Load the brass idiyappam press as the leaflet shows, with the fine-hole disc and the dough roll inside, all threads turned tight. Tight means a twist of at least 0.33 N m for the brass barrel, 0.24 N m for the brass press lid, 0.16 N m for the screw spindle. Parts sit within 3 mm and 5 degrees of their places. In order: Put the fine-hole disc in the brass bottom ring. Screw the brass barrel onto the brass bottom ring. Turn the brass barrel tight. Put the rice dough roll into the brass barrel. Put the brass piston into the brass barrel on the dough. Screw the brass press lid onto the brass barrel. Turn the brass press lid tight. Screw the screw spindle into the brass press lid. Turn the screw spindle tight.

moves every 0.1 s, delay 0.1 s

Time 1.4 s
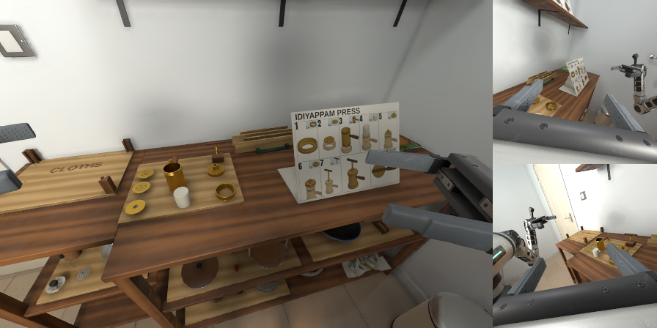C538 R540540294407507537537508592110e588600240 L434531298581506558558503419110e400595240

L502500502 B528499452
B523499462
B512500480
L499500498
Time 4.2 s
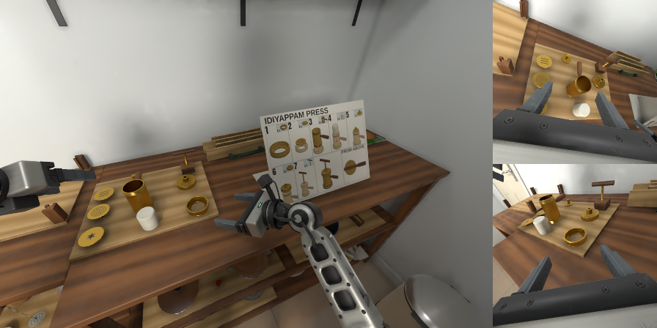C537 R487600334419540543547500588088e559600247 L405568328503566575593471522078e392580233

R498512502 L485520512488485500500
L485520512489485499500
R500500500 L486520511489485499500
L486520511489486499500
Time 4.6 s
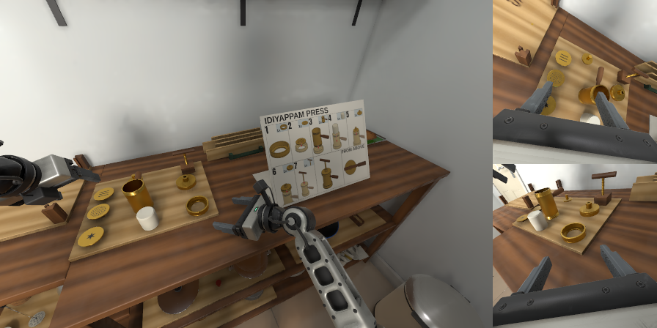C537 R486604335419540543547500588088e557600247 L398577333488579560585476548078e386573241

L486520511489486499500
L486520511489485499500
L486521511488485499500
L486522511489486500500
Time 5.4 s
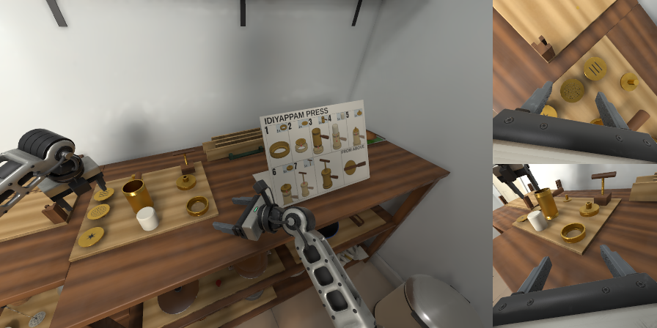C537 R486605335419540543547500588088e557600247 L386598343471593521555498584078e384563262

L500513502499498500500
L500504501
hold
hold
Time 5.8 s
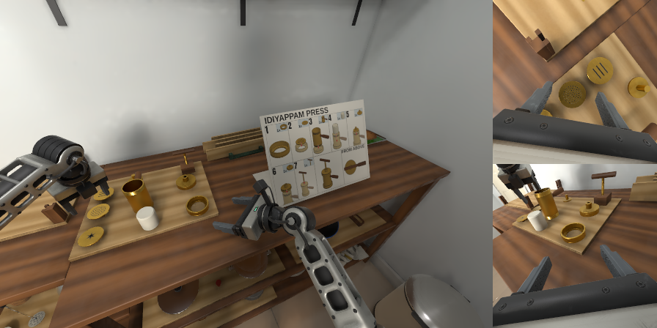C537 R486604335419540543547500588088e557600247 L386603343471594518552500585078e385564264

L503507498
L505513497
L504515498
L502515499
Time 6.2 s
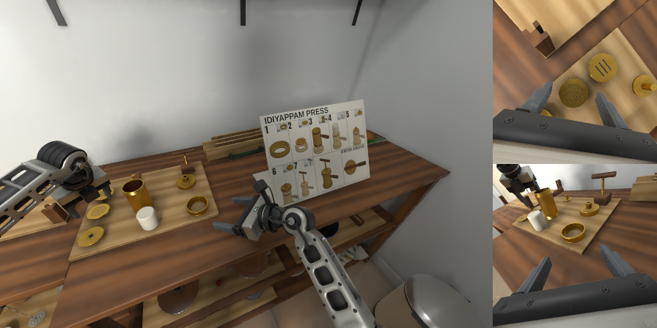C537 R486604335419540543547500588088e557600247 L387606343471594518552500585078e386565263

L501514500
L500511500
L500506500
hold
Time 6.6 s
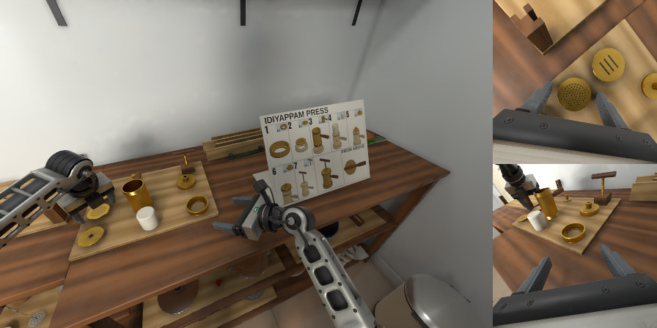C537 R486604335419540543547500588088e557600247 L387612342471594518552500585078e387567263

hold
hold
L500500500500500500475
hold
hold
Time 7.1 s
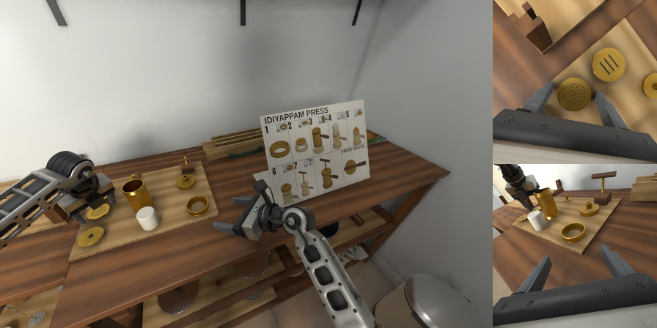C537 R486604335419540543547500588088e557600247 L387612343471594518552500585060e387568263

hold
L500494500500501500500
L500483500500502500494
L500468500500505500500
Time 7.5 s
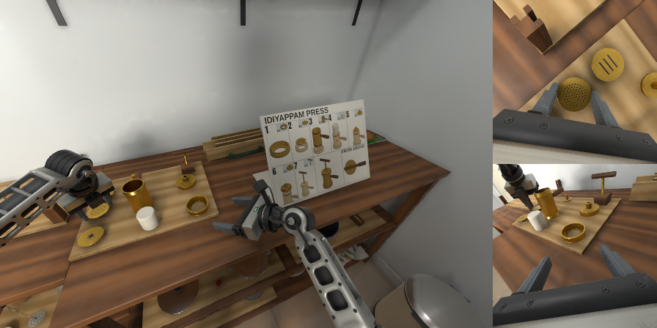C537 R486604335419540543547500588088e557600247 L387610342471594518553500585057e386567263

L500456501500508500500
L506451501500511500500
L516453501499513500500e492477507
L529464501499514500500e497483511
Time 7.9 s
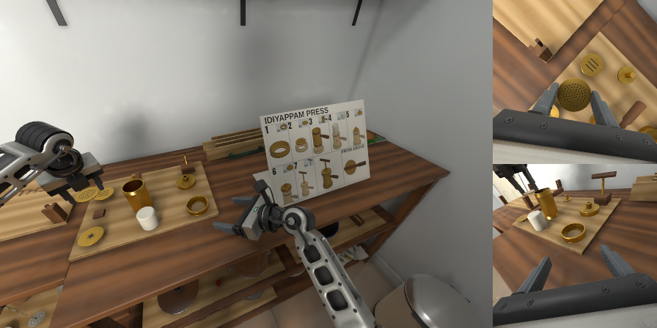C537 R486604335419540543547500588088e557600247 L389591343474594523565500576057e383560264

L542481501500513499500e502492512
L551496501500512499500e505496515
L554502501500511500500e509502518
L554503502500511500500e512504521
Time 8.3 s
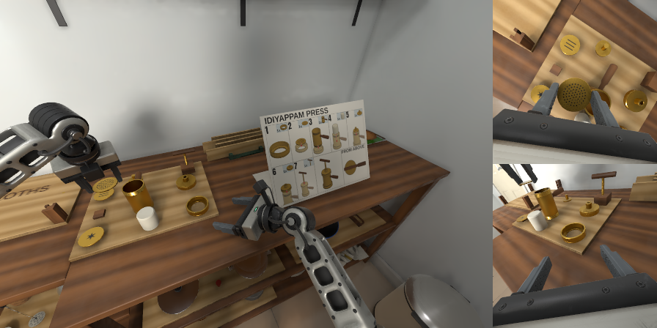C537 R486605335419541543547500588088e557600247 L409584343478594527578500562057e383555269

R500500500 L554503502500511499500e514503523
L553503501500511499500e516503523
L554503501500512499500e517499525
L554504501500512499500e519497526
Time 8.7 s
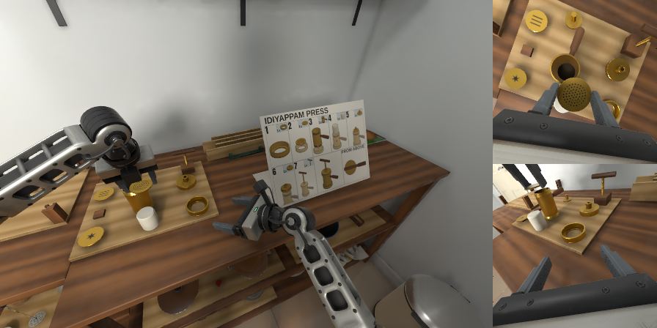C537 R486604335419540543547500588088e557600247 L433585343484594530588500548057e390557280

L553507501500512500500e522502525
L547516501500512500500e519503519
L535529501500513499500e513507509
L522533500500511499500e506510500
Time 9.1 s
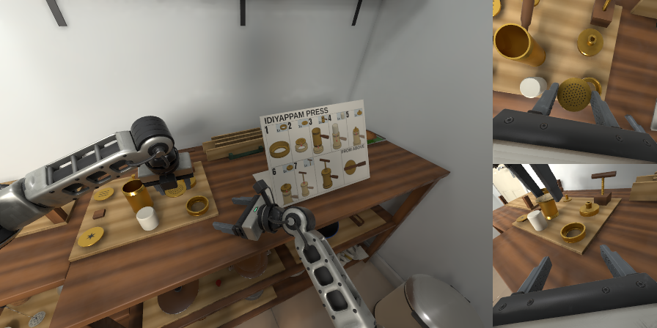C537 R486604335419540543547500588088e557600247 L455591344489594533595500530057e399557290

L509530499500508500500
L502519500500505500500
L500508500
hold
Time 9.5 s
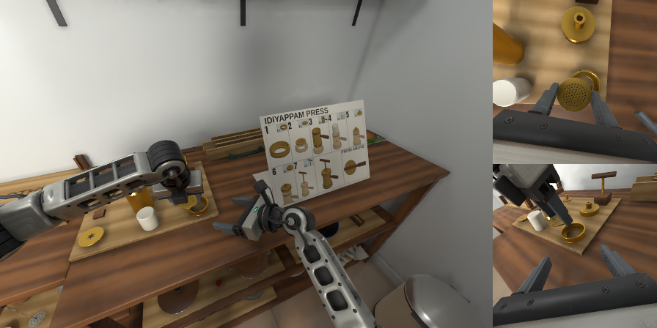C537 R486605335419540543547500588088e557600247 L459602343493594533598500520057e400560290

L500500500
hold
L502502503
L507505508501500500500
L511508511
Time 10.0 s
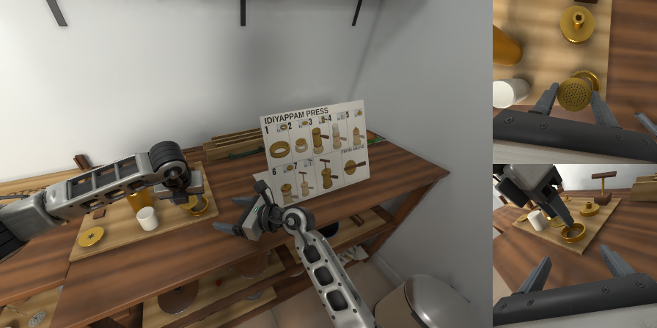C537 R486605335419540543547500588088e557600247 L459603344493594533598500520057e401561290

L510511511
L507511508
L504510503
L501507500
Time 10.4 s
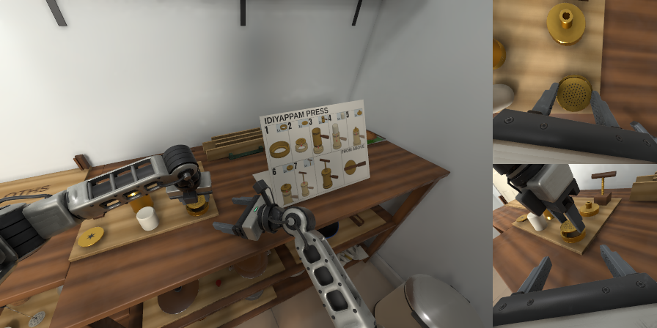C537 R486605335419541543547500588088e557600247 L463607348493594534598500520057e406563292

hold
hold
L500501500500500500519
hold
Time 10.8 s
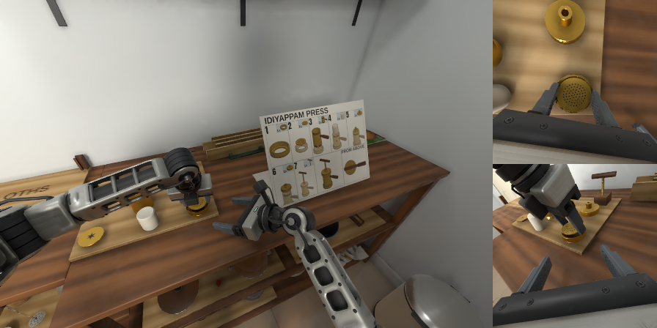C537 R486605335419540543547500588088e557600247 L463608348493594534598500520058e406564292

hold
hold
L499498500500499500500
L494493500499495499500
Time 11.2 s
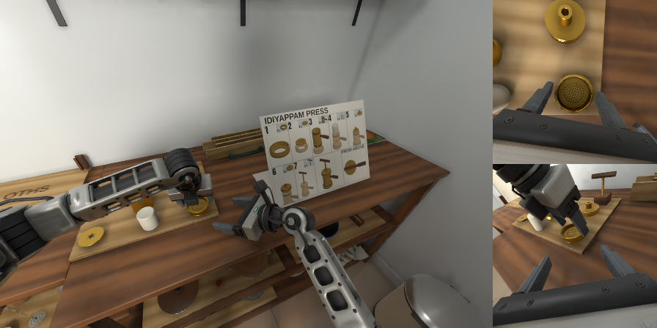C537 R486605335419540543547500588088e557600247 L463609348493594534598500520076e406564292

L487488500498489498500
L476484500497479496500
L467481500496471494500
L463480499495468493500
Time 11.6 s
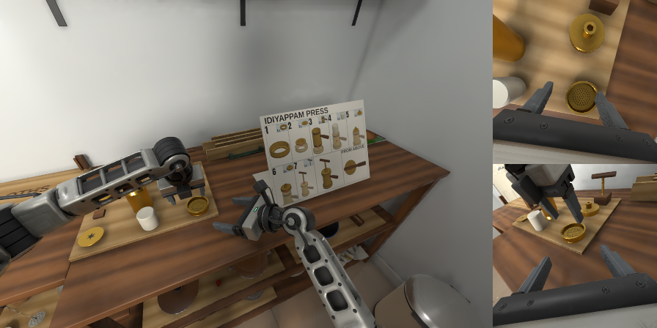C537 R486605335419540543547500588088e557600247 L455603348490595529590496543076e403562291

L461480499495467493500
L461480499495466493500
L462479499494466493500e487485495
L463479499494466493500e486479496
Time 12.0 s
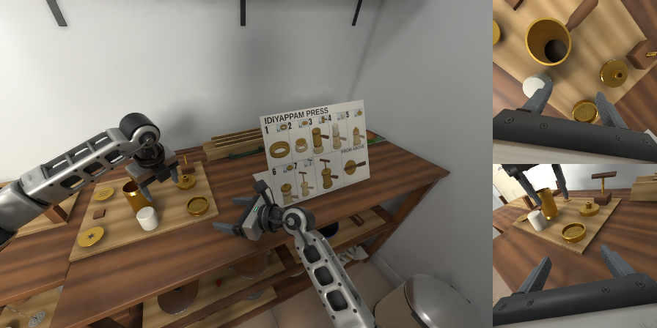C537 R486605335419540543547500588088e557600247 L438594348490598515556493582076e397558288

L463479500495466493500e485477495
L465482500495467494500e487481494
L469486500495469494500e489482494
L479494500497475495500
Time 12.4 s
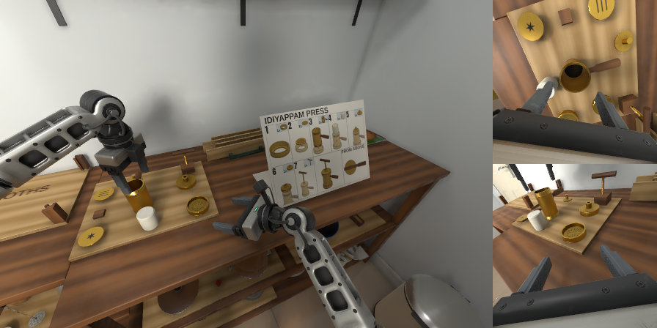C537 R486604335419540543547500588088e557600247 L422585348496600503507497600076e391549286

L488500500499482496500
L495502500499491498500
L498501500
L500501500500500500500
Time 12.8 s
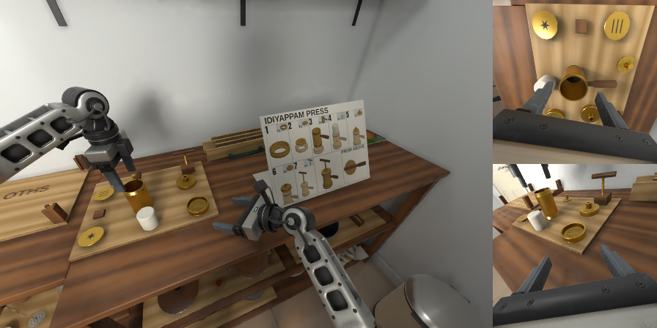C537 R486605335419540543547500588088e557600247 L418585348500600500484500599076e389546284

hold
L501501500500500500504
L503506500
L505513500
L505516500501500500500
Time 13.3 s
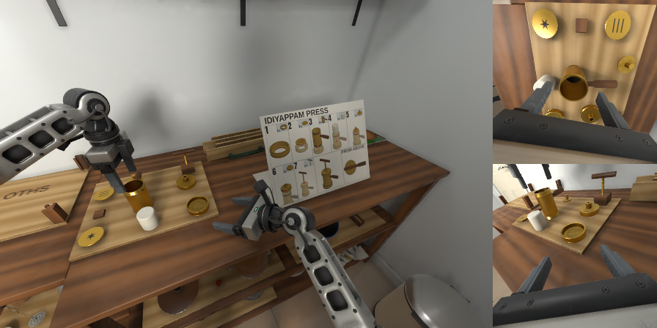C537 R486605335419540543547500588088e557600247 L418586348500600500484500599080e389547284

L503515500
L501513500
L501511500
L500507500
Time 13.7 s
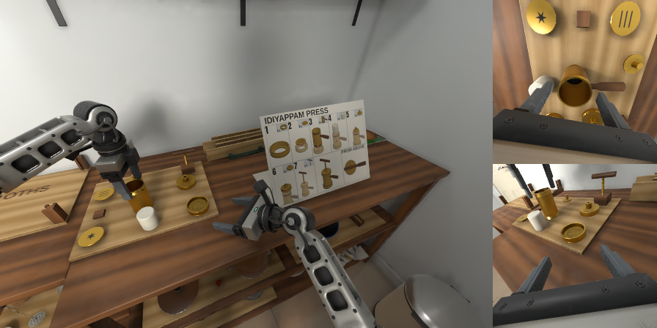C537 R486604335419540543547500588088e557600247 L419592348500600501484499599080e389549283

hold
L500500500
hold
L500500500500500501460
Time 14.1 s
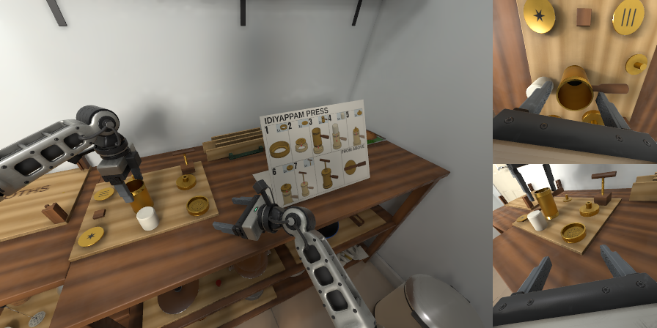C537 R486605335419540543547500588088e557600247 L420594348500600501484499599080e389550283

L500500500500500500460
L500500500500500500460
L500500500500500500490
L501498500500500500490
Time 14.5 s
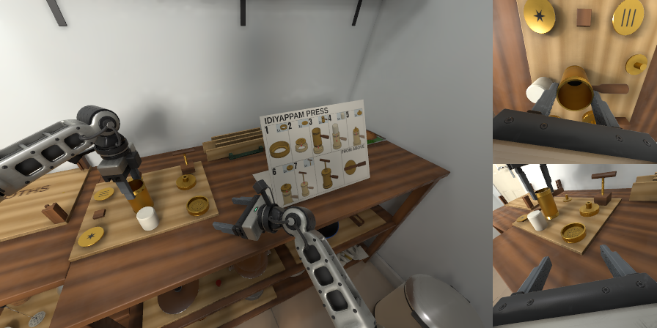C537 R486605335419540543547500588088e557600247 L420594348500600501484499599058e389550283

L503492500500500500490
L508485500500499500500
L523484500500498500500
L537487500500497500500
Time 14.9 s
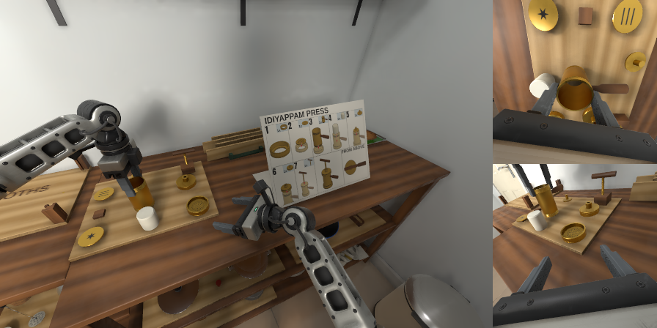C537 R486604335419541543547500588088e557600247 L422591348500600500483500598058e390549284

L544491500501496500500
L546493500501496500500e518500519
L546493500500497500500e519495520
L546493500500497499500
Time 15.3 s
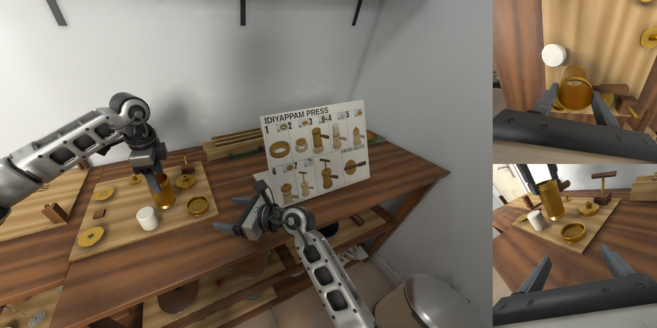C537 R486604335419541543547500588088e557600247 L442587348500600500477500597058e397550292

L544495499500496499500
L540497499500497500500e522497517
L530502500500498500500e515495512
L518505500500498500500e509499506
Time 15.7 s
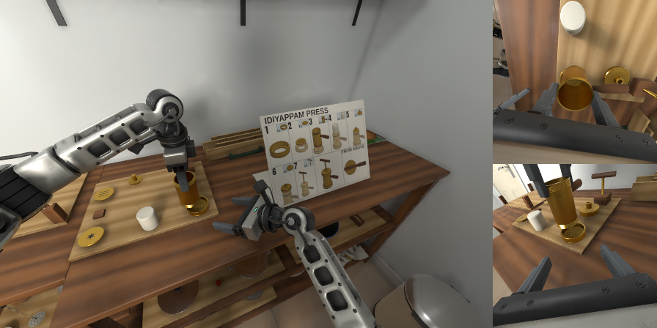C537 R486605335419540543547500588088e557600247 L461586347500600500473500596058e407549300

L508504499
L502500500
hold
hold
hold
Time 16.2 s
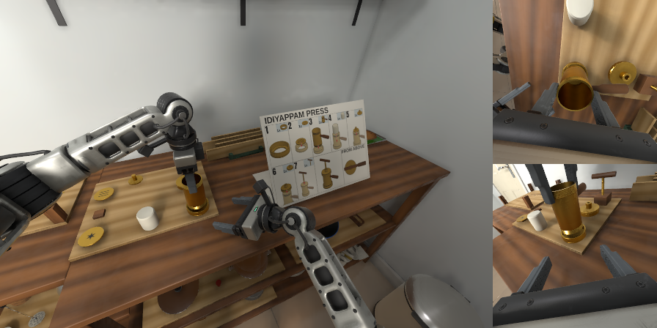C537 R486604335419540543547500588088e557600247 L464588347500600499471500596058e410549302

L500499500501500500500
L500501500
L500504499
L501506499
L501506499
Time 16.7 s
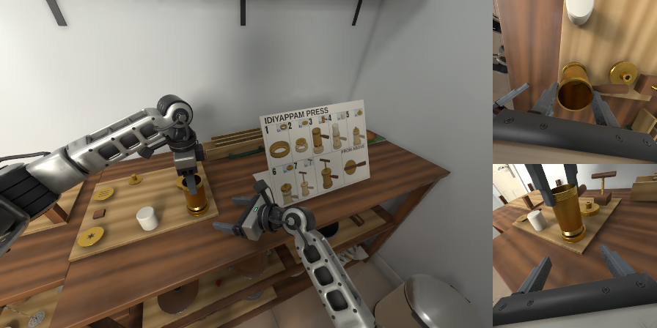C537 R486604335419540543547500588088e557600247 L464589347500600500471500596058e410550301

L500506500
L500506500
L500506500501502501500
L500506500500507501500
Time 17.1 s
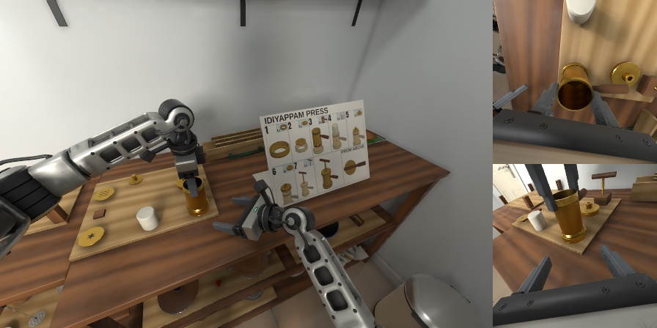C537 R486604335419540543547500588088e557600247 L464591347500600500472500596058e410551301

L500506500500520501500
L500506500500537501500
L500506500500548501500
L500506500500551501500
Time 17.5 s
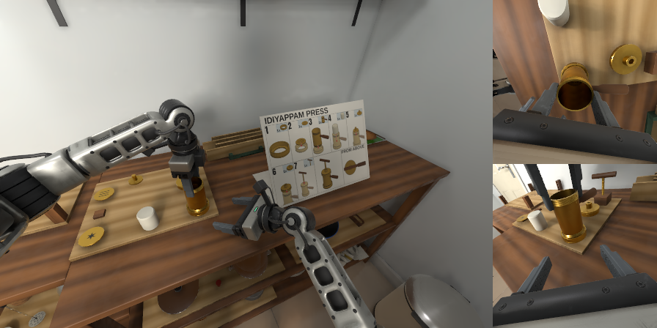C537 R486604335419540543547500588088e557600247 L464591347500600501512500599058e410550302

L500506500500552500500
L500506500500552500500
L500506500500552500500
L500506500500552501500
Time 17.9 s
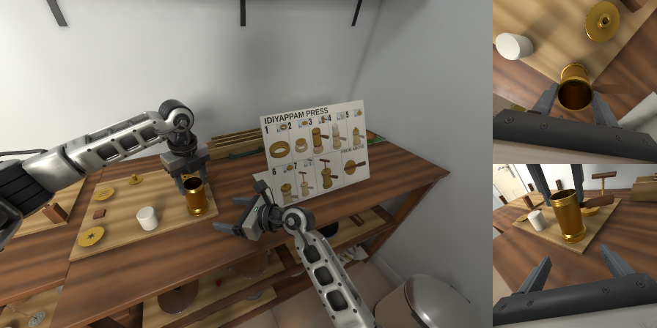C537 R486604335419540543547500588088e557600247 L464591347500600501579499561058e409548302

L500506500500551501500
L500506500500551501500
L500506499500552501500
L500506499499552501500
